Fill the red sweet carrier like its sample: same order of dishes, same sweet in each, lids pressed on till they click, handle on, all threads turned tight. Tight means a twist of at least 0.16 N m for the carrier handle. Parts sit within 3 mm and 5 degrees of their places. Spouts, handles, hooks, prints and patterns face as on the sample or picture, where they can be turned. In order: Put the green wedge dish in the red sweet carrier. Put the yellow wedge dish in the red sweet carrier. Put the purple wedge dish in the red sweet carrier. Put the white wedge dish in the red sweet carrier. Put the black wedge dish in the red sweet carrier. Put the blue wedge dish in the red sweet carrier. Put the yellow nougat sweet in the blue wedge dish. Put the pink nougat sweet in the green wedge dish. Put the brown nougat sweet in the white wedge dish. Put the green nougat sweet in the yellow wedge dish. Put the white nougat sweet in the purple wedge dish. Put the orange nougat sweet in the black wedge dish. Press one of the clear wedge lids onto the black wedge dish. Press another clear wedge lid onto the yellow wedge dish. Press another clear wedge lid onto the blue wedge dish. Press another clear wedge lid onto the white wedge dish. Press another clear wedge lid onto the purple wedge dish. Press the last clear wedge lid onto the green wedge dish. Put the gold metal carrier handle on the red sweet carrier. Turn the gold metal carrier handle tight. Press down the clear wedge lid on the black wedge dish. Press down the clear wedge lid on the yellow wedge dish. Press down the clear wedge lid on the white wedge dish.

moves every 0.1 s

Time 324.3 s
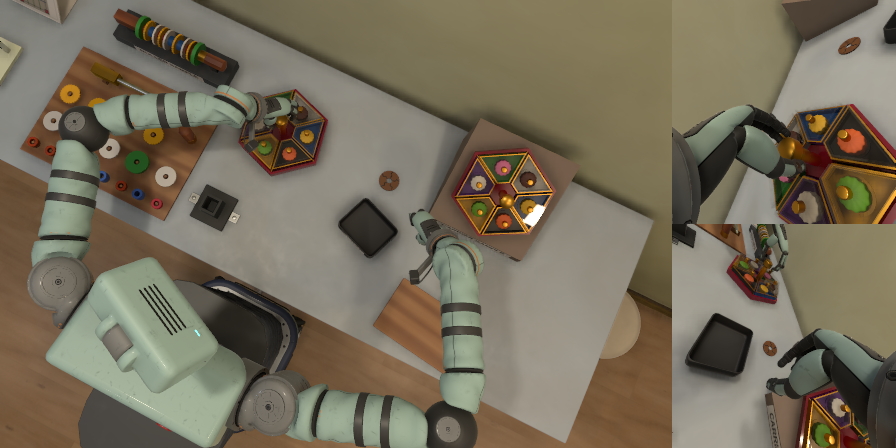C581 R547781293499600500469500595011t512523604i513556605m505536562e548724200 L470794360499600500418499443036t513485605i518436605m503436605e377747336

Rt500502500 L499498500500460499500
R493499503500498500500t500505500i499497500 L499498500500474499500
R486500508500495500500 L499498500500490500500
R475501517500491499500t500505500i500497500
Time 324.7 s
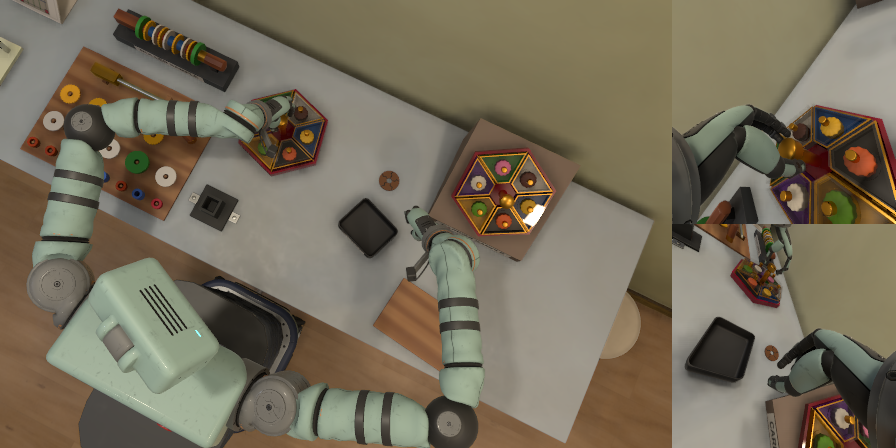C581 R543782295499600500463500593005t512527604i513554605m505536562e548724202 L471793360500600500439500420036t513485605i518436605m503436605e381743336

R465502525500487499500i500496500
R457503530500483500500e498501544
R452504534501481500500i500496500e495502549
R450505535501481500500t501506499i501495499e492506553
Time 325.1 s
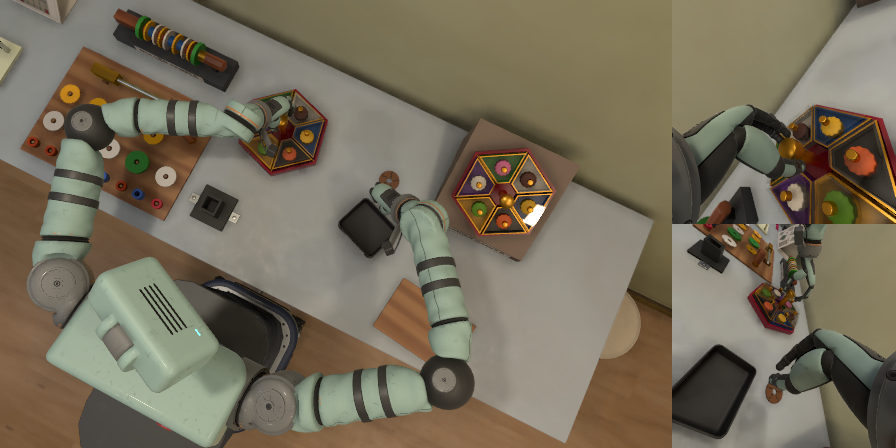C581 R524784310500600500440500580001t513530604i513550605m505536562e547724219 L470793360500600500439500421036t513485605i518436605m503436605e381743336

R450505535500481500500t500501500i500499500e488509552
R450504535501480500500t501505499i501496499e484512554
R450504535501480500500t500498501i500501501
R451504535501481500500e476524553
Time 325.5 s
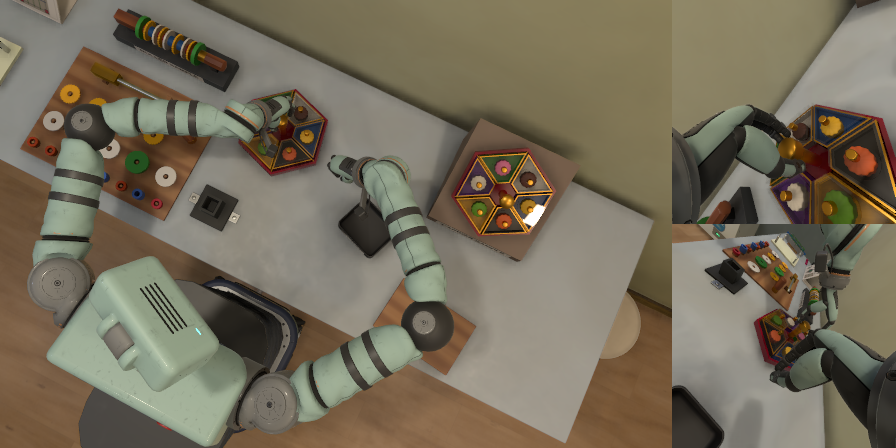C581 R503787326500600499419501558000t513532604i514548605m505536562e540728242 L470793360500600500439500421036t513485605i518436605m503436605e381743336

R451504535501481500500e472534551
R452507533501481500500t500498500e465538550
R455512531501483500500e459536547
R469519522501488500500e465529533
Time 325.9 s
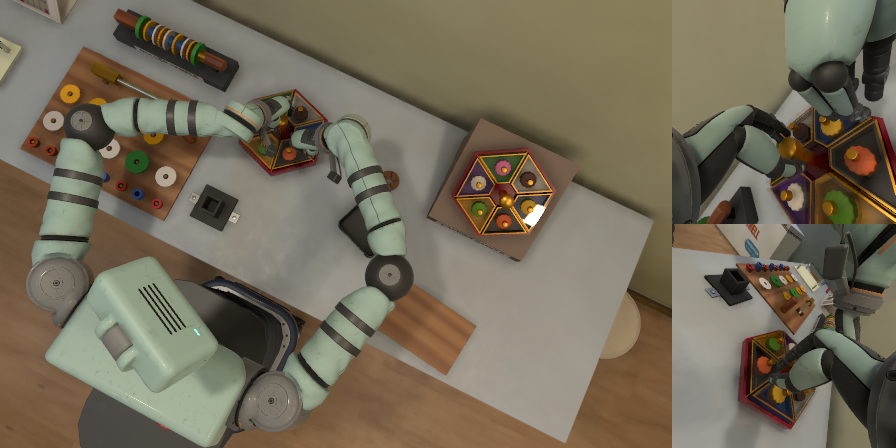C581 R483792341500600500406500534000t513530605i514549606m505536562e526742264 L470794360500600500439500421036t513485605i518436605m503436605e381743336

R484527511501494500500
R495526503501498500500
R500521498
R501515498
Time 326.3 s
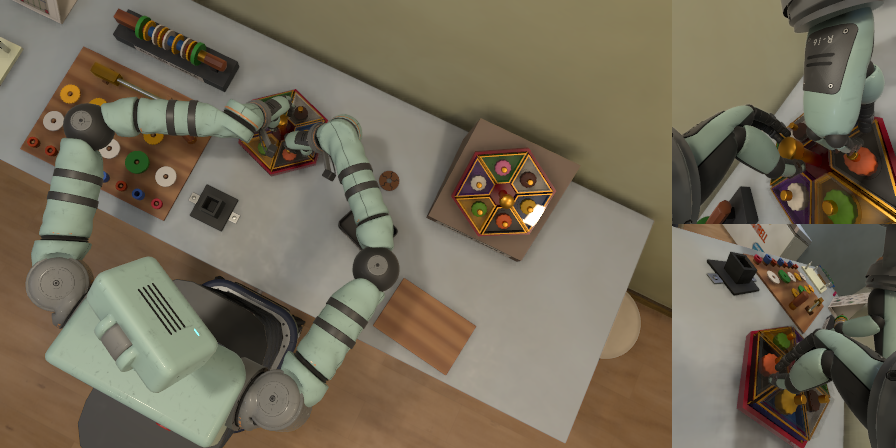C581 R480803343500600500405500531000t513530605i514549606m505536562e521750268 L470793360500600500439500421036t513485605i518436605m503436605e381743336

R500510498
R500506498
Rt500501500
hold
